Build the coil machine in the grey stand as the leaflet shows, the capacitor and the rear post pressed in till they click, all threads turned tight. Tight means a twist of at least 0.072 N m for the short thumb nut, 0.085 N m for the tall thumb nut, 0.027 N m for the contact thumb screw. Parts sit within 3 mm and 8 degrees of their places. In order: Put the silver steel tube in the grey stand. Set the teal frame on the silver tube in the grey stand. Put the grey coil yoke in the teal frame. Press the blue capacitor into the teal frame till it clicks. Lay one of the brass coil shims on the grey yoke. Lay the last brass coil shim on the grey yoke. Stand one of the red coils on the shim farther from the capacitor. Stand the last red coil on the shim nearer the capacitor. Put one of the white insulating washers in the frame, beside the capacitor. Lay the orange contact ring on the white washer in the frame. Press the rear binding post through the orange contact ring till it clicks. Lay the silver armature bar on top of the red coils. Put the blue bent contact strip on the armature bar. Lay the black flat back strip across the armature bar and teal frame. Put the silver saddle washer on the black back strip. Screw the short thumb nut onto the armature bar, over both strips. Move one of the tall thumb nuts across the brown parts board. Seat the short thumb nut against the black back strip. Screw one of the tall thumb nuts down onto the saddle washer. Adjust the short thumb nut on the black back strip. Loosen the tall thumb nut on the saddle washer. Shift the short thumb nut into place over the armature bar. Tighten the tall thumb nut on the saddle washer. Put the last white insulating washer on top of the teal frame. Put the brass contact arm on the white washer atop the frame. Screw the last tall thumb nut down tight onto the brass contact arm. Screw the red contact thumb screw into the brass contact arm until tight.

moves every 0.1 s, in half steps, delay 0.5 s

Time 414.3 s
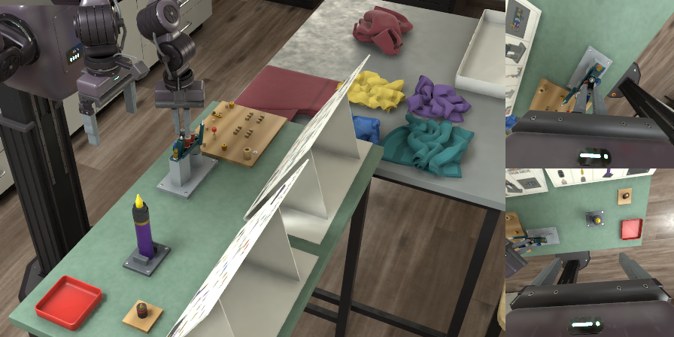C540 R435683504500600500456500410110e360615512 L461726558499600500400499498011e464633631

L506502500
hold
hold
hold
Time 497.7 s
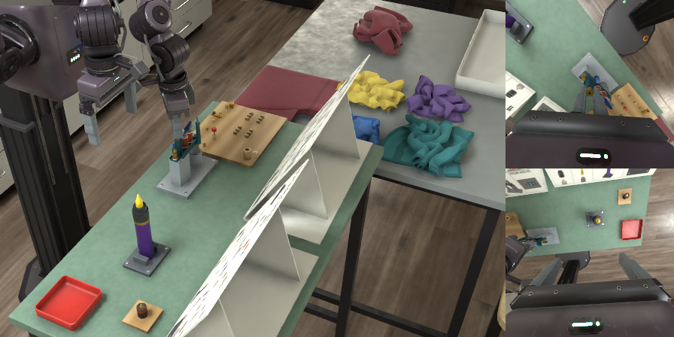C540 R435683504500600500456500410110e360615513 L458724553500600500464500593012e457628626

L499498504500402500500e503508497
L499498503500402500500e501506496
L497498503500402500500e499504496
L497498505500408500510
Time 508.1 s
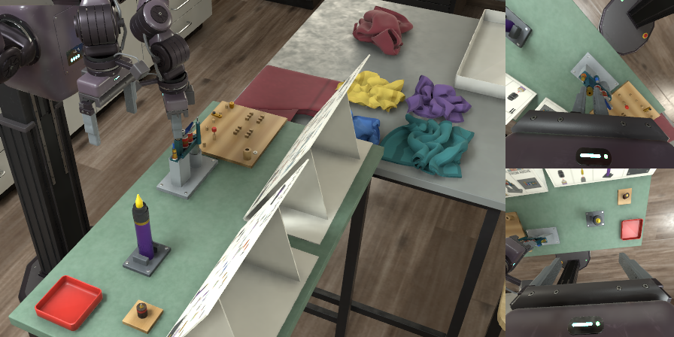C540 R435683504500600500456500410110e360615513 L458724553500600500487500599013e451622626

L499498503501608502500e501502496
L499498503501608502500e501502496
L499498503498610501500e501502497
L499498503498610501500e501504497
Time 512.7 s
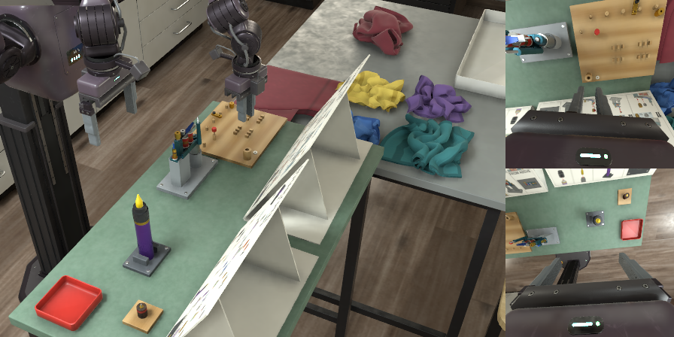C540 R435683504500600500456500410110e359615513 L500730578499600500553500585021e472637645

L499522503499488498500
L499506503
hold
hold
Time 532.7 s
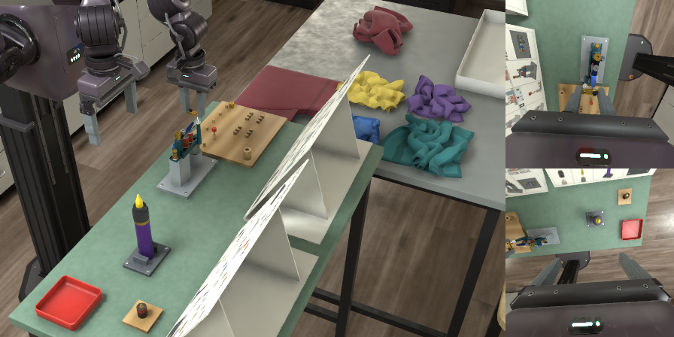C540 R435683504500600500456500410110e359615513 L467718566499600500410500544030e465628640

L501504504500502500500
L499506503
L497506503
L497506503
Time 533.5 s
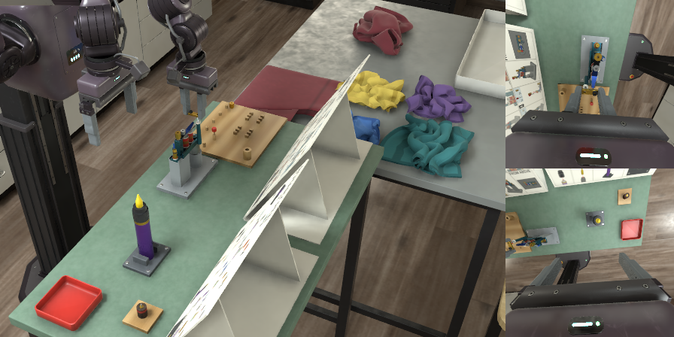C540 R435683504500600500456500410110e359615512 L468719566500600500410500544030e465629640

hold
hold
L497498505
L497496505499502498500
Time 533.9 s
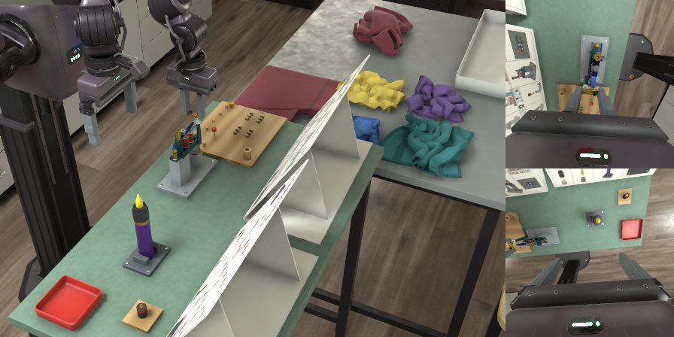C540 R435683504500600500456500410110e359615512 L468719566500600500410500544030e465629640

hold
L499500504
L499504504
L499506504
L499506503
L499508503
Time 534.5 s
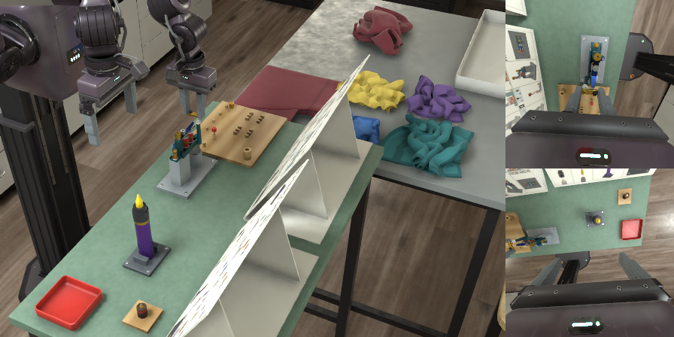C540 R435683504500600500456500410110e359615512 L467719567500600500411500545030e465629640

L499508503
L499508504
L499506504
L499504503
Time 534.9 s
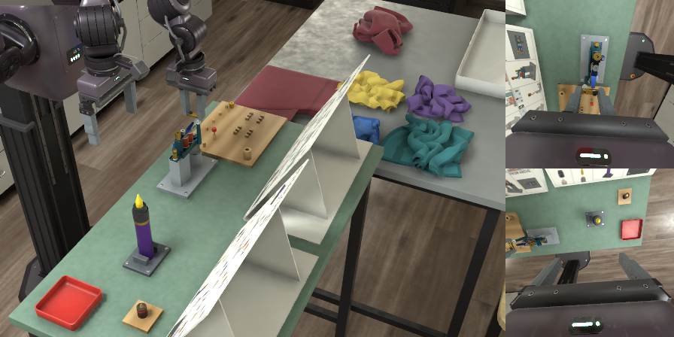C540 R435683504500600500456500410110e359615512 L468720567500600500411500545030e465629640

L499504503
hold
hold
hold
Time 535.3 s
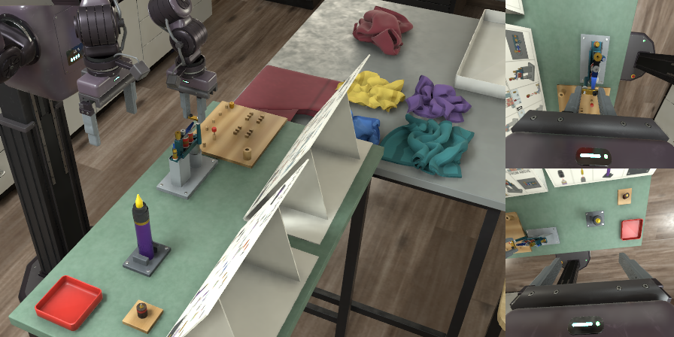C540 R435683504500600500456500410110e359615512 L468722567500600500411500545030e466630640

hold
hold
L499500504
hold
L497498505
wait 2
L499498503500500500510
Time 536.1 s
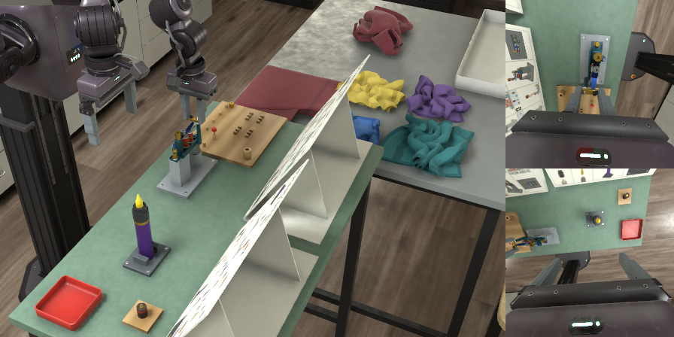C540 R435683504500600500456500410110e359615512 L468723567500600500411500545030e466631640

L499500503500500500507
hold
hold
L499496503
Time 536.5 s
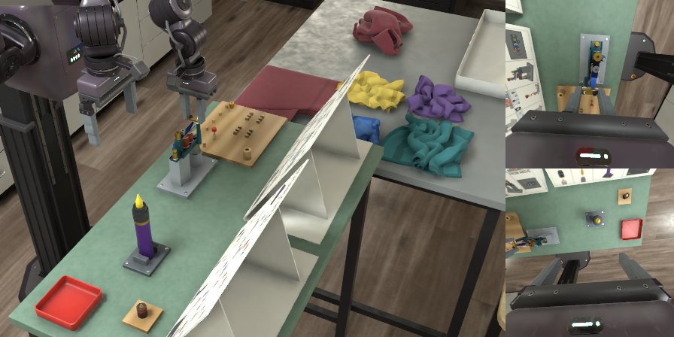C540 R435683504500600500456500410110e359615512 L467723567500600500411500545030e466631640

L499482504
L499464504500500500488
L504464520500504500500
L509478541500508500500
L519498567500516500500e507490556
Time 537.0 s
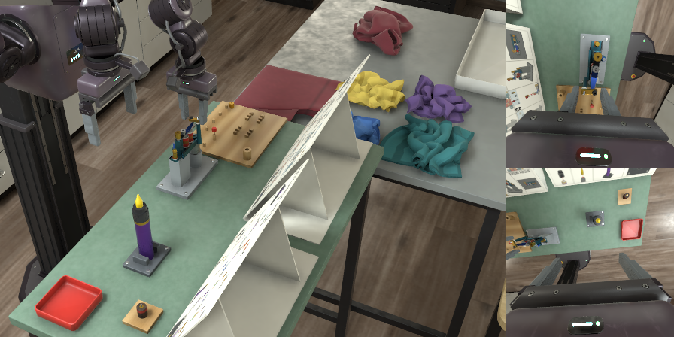C540 R435683504500600500456500410110e359615512 L467723567500600500411500545040e466631640

L525514586500526500500e510496572
L527526592500534500500e511504576
L525532593500538500500e511508574
L523534587500540500500e507510569
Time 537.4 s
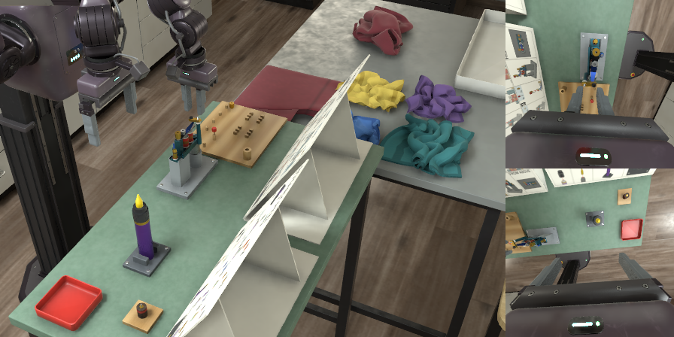C540 R435683504500600501456500410110e359615512 L468717569500600500412500547025e465628642

L521536581500540500500e503512562
L522536577500540500500e507522561
L522536577500540500500e512538565
L521540579502540499500e515552569
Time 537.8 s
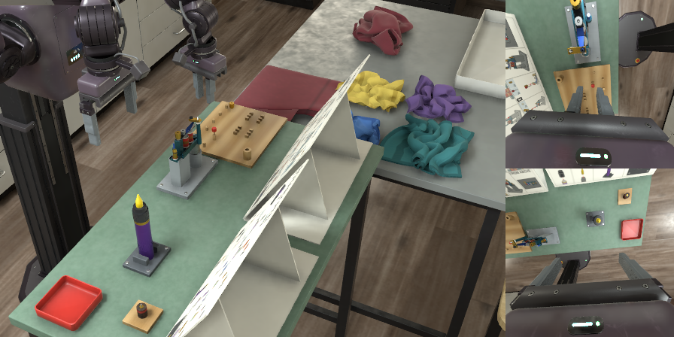C540 R435683504500600500456500410110e360615513 L474721588500600500424501565025e467627658

L521542579502540499500e509550562
L521548579500540500500e501546563
L521552579500538500500e497554564
L518552572500532500500e496554554
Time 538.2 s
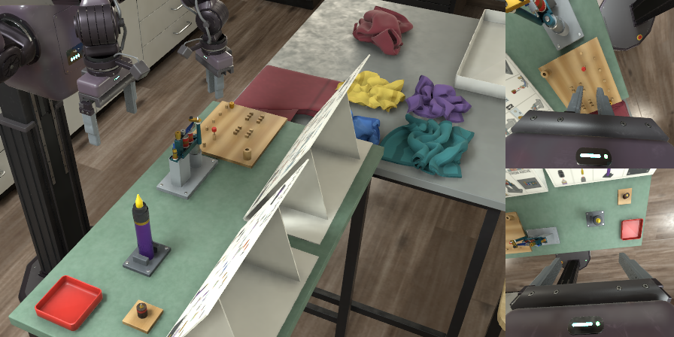C540 R435683504500600500456500410110e359615512 L479729605500600499447501585025e468630674

L517548560500526500500e495552545
L511544543501516497500e499542530
L507538527501508497500e502532514
L502522512e503516503
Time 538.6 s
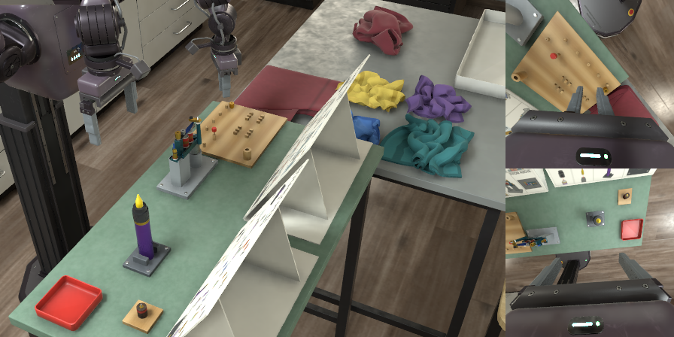C540 R435683504500600500456500410110e359615512 L484739623500600499475501597025e470641689

L499506503e503506497
L498498501500500500500
hold
hold
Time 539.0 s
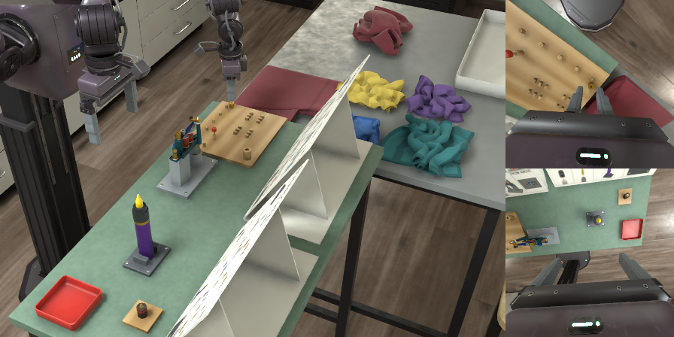C540 R435683504500600500456500410110e359615512 L488749634500600499491501600025e468653700

L497508499
L497518497
L497520497
L497516499
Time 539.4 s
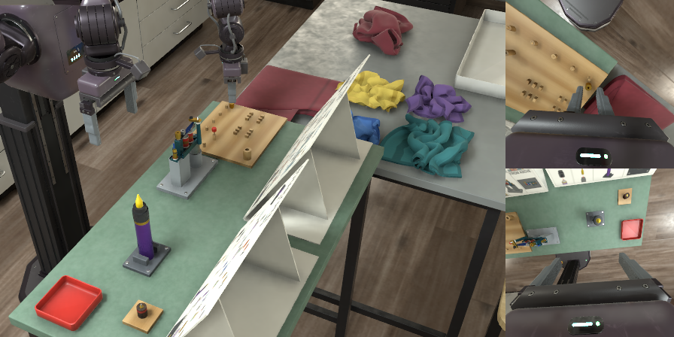C540 R435683504500600500456500410110e360615512 L488752636500600500492500600025e468655701

L498508501e506508492
L498502501e505510494
L498500501500500500500
L498498501500500500484
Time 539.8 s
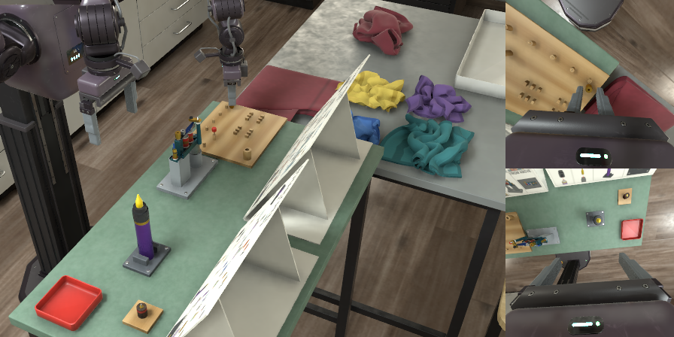C540 R435683504500600500456500410110e360615512 L488755635500600499492501600025e469656701

hold
hold
hold
hold
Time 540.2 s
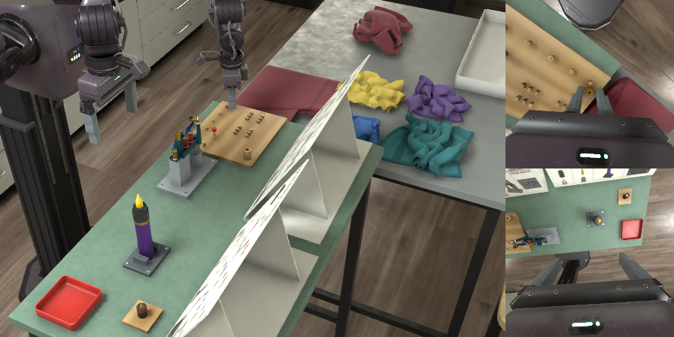C540 R435683504500600500456500410110e359615512 L488757635500600500492500600025e470657700

hold
L498498501500500500497
hold
L497498499
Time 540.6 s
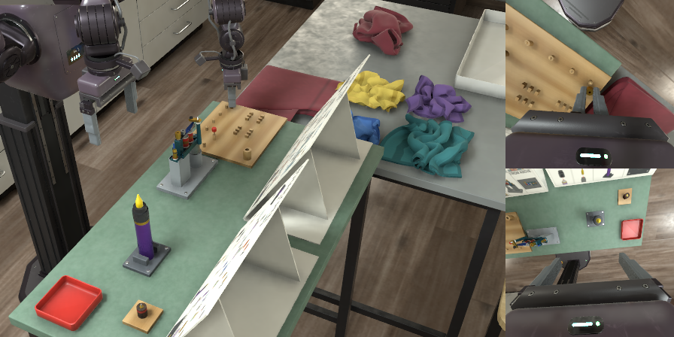C540 R435683504500600500456500410110e359615512 L488757635500600500492500600012e470658700

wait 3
L498478501500500500494
L497458497500498500500
L491448480500488500500
L486446462500474500500
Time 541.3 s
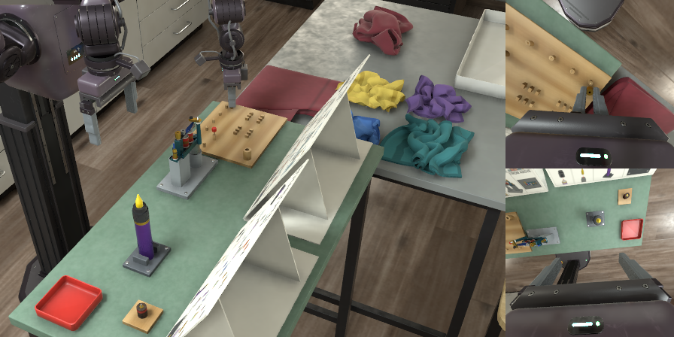C540 R435683504500600500456500410110e360615512 L488757635500600500492500600012e470658700

L483444445502456499500
L481444433502442499500e520464443
L480450431500436500500e516464438
L482456436498434501500e509458441
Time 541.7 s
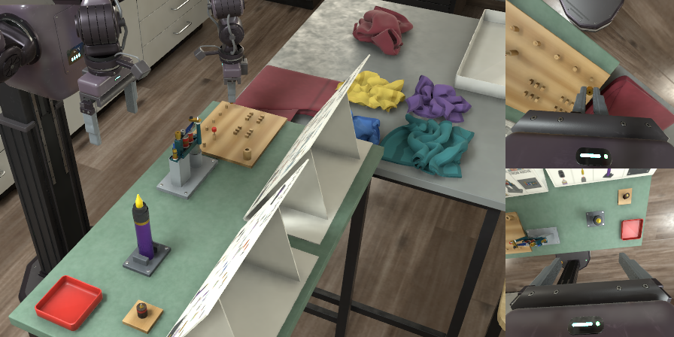C540 R435683504500600500456500410110e360615512 L488751634500600500490500600012e469656701

L482462443500432500500e505460444
L483464445500432500500e501460443
L483466445500434500500e500468446
L484466444499434498500e496468447
